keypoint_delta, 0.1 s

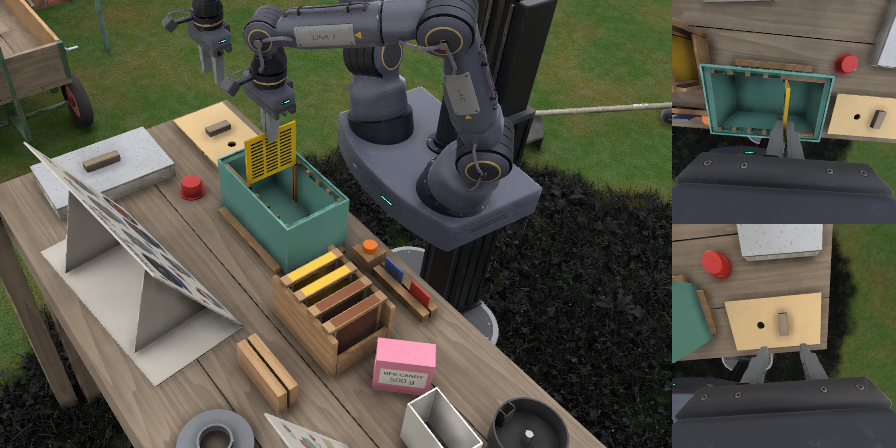R -243 866 1345, 0 100 0, -61 0 79, 45. L -93 826 1074, 0 100 0, -61 1 79, 3. Base. Camera 1049, 3 71 71, 100 -4 0

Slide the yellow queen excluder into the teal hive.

R500500500 L500506500503500496498500503 B500500500
